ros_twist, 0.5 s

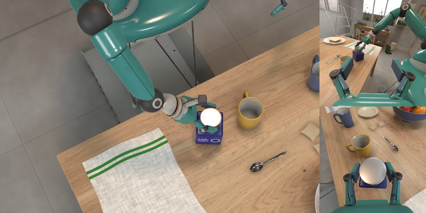R 603 -67 126, 36 70 -62, 89 -46 0, 65. L 389 214 274, 32 -95 -7, -94 -32 13, 96. Camera 1104 -481 1656, -37 17 -91, 47 88 -2

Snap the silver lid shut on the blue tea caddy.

right_twist: {linear: {x: -0.001, y: -0.001, z: -0.040}, angular: {x: 0.00, y: 0.00, z: 0.00}}
right_gripper: {position: 0.055}
left_twist: {linear: {x: 0.000, y: 0.000, z: 0.000}, angular: {x: 0.00, y: 0.00, z: 0.00}}
left_gripper: {position: 0.096}
